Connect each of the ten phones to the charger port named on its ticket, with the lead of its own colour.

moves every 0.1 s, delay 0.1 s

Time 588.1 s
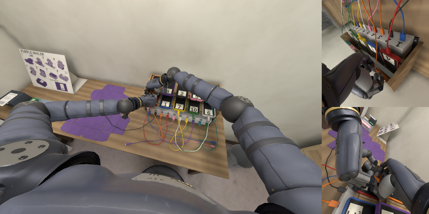C555 R489630365490599503405489530001t518534607i519557609m506545563r490543556l478542551e569575300 L488627361509527596412458520006t518468607i518438608m506457574r490460566l479461560e392579297 E514555

R500499499
R500499500
R500499502
hold
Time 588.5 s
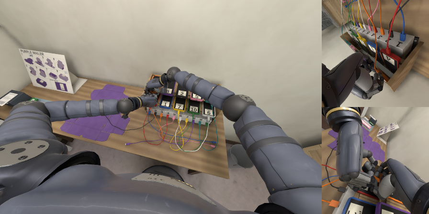C555 R489630365490599503405489530001t517534607i519557609m506545563r490543556l478542551e570573301 L488626361509527596412458520006t518468607i518438608m506457574r490460566l479461560e392579297 E514555

R500500502
R501500502
hold
R501500502
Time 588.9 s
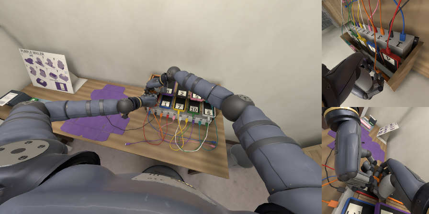C555 R489630365490599503405489530001t517534607i519557609m506545563r490543556l478542551e569574301 L488626361509527596412458520006t518468607i518438608m506457574r490460566l479461560e392579297 E514555

hold
hold
hold
R501501502
R501502502
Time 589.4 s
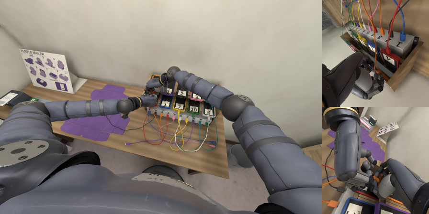C555 R489630366490599503405489530002t518534607i519557609m506545563r490543556l478542551e569574301 L488626361509527596412458520006t518468607i518438608m506457574r490460566l479461560e392579297 E514555

R501502501
hold
hold
R500502500
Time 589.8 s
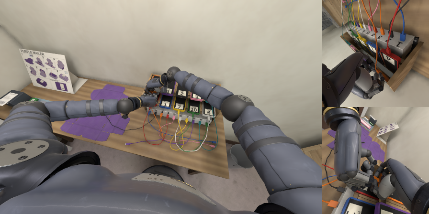C555 R489630366489599503405489530002t517534607i519557609m506545563r490543556l478542551e569574301 L488626361509527596412458520006t518468607i518438608m506457574r490460566l479461560e392579297 E514555

R500501498
R500501497
R500501496
hold
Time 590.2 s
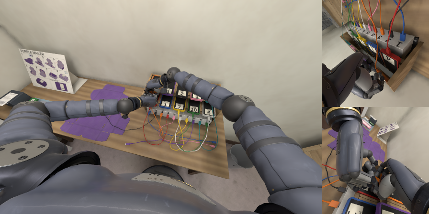C555 R489630365490599503405489530001t517534607i519557609m506545563r490543556l478542551e570574301 L488626361509527596412458520006t518468607i518438608m506457574r490460566l479461560e391579296 E514555

hold
hold
R500499500
R500498500
R501498501
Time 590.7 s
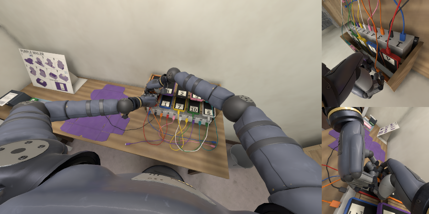C555 R489630364490599503405489530001t517534607i519557609m506545563r490543556l478542551e570574300 L488626361509527596412458520006t518468607i518438608m506457574r490460566l479461560e392579297 E514555

R501499502
R501500502
R500500502
R501500502
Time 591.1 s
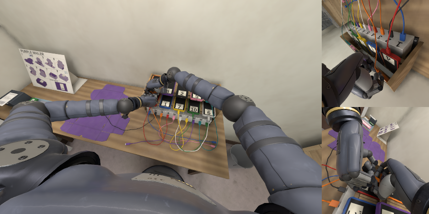C555 R489630365490599503405489530001t517534607i519557609m506545563r490543556l478542551e570574301 L488626361509527596412458520006t518468607i518438608m506457574r490460566l479461560e391579297 E514555

R501499502
R501499502
R501500503
hold
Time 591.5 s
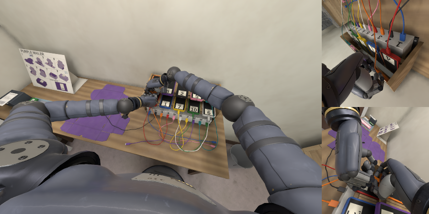C555 R489630365490599503405489530001t517534607i519557609m506545563r490543556l478542551e569574301 L488626361509527596412458520006t518468607i518438608m506457574r490460566l479461560e392579297 E514555

hold
L501502503
L501503506
L502503507
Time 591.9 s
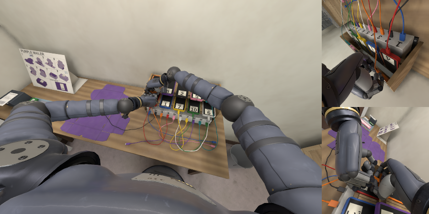C555 R489630366490599503405489530002t517534607i519556609m506545563r490543556l478542551e569574301 L488626362509527596412458520006t518468607i518438608m506457574r490460566l479461560e392579297 E514555

L502502506
L501502504
hold
hold
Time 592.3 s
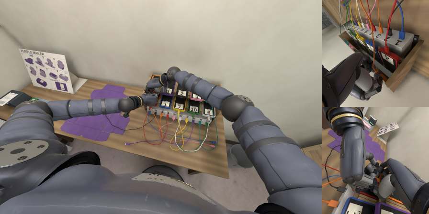C555 R489630366490599503405489530002t517534607i519556609m506545563r490543556l478542551e569574301 L489627364509527596412458520006t518468607i518438608m506457574r490460566l479461560e393579298 E514555

hold
Lt500495500i501505500
hold
Li501505500
Li500505500
Lt500499500i500505500
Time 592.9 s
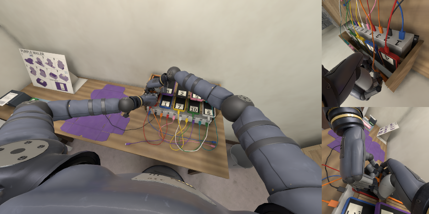C555 R489630366490599503405489530002t517534607i519556609m506545563r490543556l478542551e569574301 L489628364509527596412458520000t518464607i519443608m506457574r490460566l479461560e393579298 E514555

Lt500498500i501505500
Lt500497500i501505499
Lt500496500i501505499
Lt500495499i500501499
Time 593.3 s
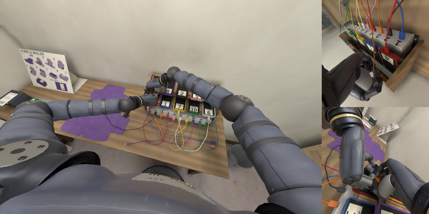C555 R489630366490599503405489530001t518534607i519557609m506545563r490543556l478542551e569574301 L489628364509527596412458520000t518462607i519447609m506457574r490460566l479461560e393579298 E514555

Lt500499499i500502499
Lt501491494i502510494m500500499r500499498l500500499
Lt502484489i503517488m500500497r500500497l500500497
Lt503479485i505521484m500500497
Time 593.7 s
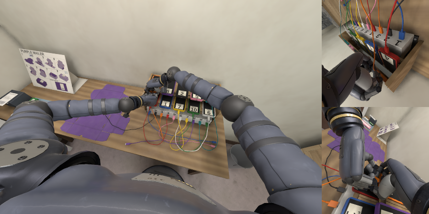C555 R489630366490599503405489530001t518534607i519557609m506545563r490543556l478542551e569574301 L489628364509527596412458520000t518461607i519447608m506457573r490460565l479461559e393579298 E514555

L501500501i505520485m500500497r500500497l501500497
L501500501m500500497r500500497
L501500503m500500497r500500497l501499498
L501501504t503481487m500500497r500500497l500500498
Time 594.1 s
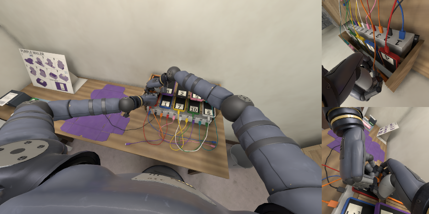C555 R489630366490599503405489530001t518534607i519557609m506545563r490543556l478542551e569574301 L489627364509527596412458520000t518459605i519449607m506457569r491460561l479460555e393579298 E514555

L501501505m500500497l500500498
Li504518487m500500497r500499497l500500498
L500500505m500500497l500499498
Lr499499498
Li504518488m500499498r499499499l500499499
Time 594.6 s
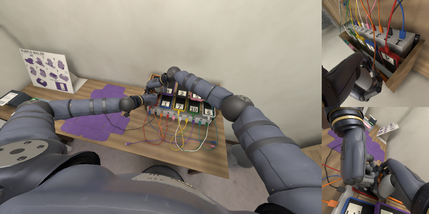C555 R489630366490599503405489530001t518535607i519557609m506545563r490543556l478542551e569574301 L489628365510527596412458521000t518459604i519449606m507456565r491459558l479460553e394579299 E514555

Ll500499499
L500501506m500499499r500498499
L500501507
R502500502 L500501509
L500501511501500500500t502481489
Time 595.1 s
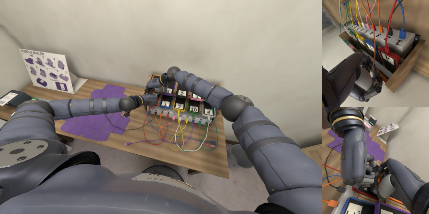C555 R489630366490599503405489530001t517535607i519557609m506545563r490543556l478542551e569574301 L490628365510527596412458521000t518459604i519449606m507455563r490457556l478458551e394579299 E514555

L499501512
L499501513
L499501513t502482489
hold
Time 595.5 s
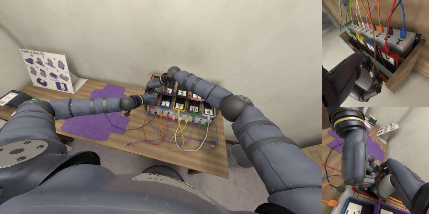C555 R490630367490599503405489530001t517535607i519557609m506545563r490543556l478542551e569574302 L490628366511527596412458522000t519459604i520449605m507455563r490457556l478458551e394580300 E514555

R501501502
Lt500499500i501503500m500501511r500503509l501502508
R501501501500500500500 Lt501492496i502510496m500501508r500502507l501502506
Rt504521487i505478482 Lt502485490i503516490m500500502r500500502l500500502
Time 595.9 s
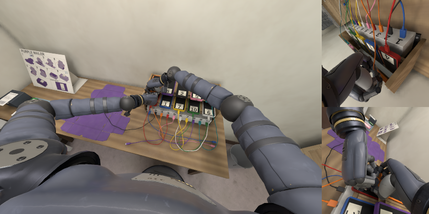C555 R489630367490599503405489530001t516535607i519557610m506545563r490543556l478542551e569574302 L490628366511527596412458521000t519459603i520450605m507457569r490459561l479460555e394580300 E514555

Lm500500497r500500497l500500498
Lm500500497r500500497l500500498
Lm500500497r500499497l500499498
Lm500500497r500499497l501499498
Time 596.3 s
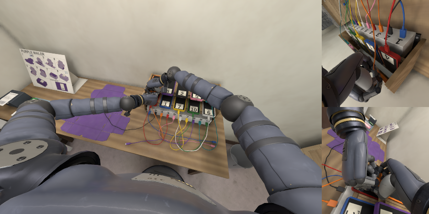C555 R489630367490599503405489530001t516535607i519557609m506545563r490543556l478542551e569574301 L490628366511527596412458521000t519459603i520450604m507456567r490459560l479460554e394580300 E514555

Lm500500497l500499498
Lm500499498r499499498l500499498
Lm500499498
hold
Lr500499499
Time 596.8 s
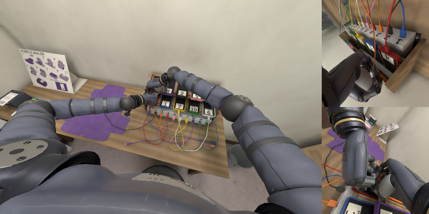C555 R489630367490599503405489530001t516535607i519557609m506545563r490543556l478542551e569574301 L490628366511527596412458521000t519459603i520450604m507455563r490458556l478458551e394580300 E514555

hold
hold
hold
hold
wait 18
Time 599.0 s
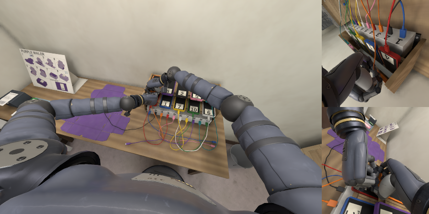C555 R489630367490599503405489530001t516535607i519557609m506545563r490543556l478542551e569574301 L490628366511527596412458521000t519459603i520450604m507455563r490457556l478458551e394580300 E514555

hold
hold
hold
hold
hold
hold
Rt505521488
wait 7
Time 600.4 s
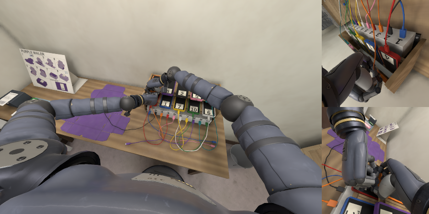C555 R489630367490599503405489530001t517535607i519557609m506545563r490543556l478542551e569574301 L490628366511527596412458521000t519459603i520450604m507455563r490457556l478458551e394580300 E514555

hold
hold
hold
hold
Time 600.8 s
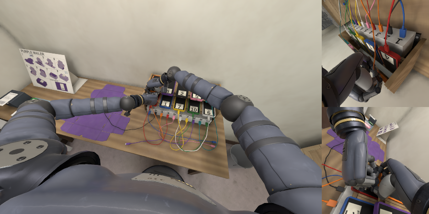C555 R489630367490599503405489530001t517535607i519557609m506545563r490543556l478542551e569574301 L490628366510527596412458521000t519459603i520450605m507455563r490457556l478458551e394580299 E514555

hold
hold
hold
hold
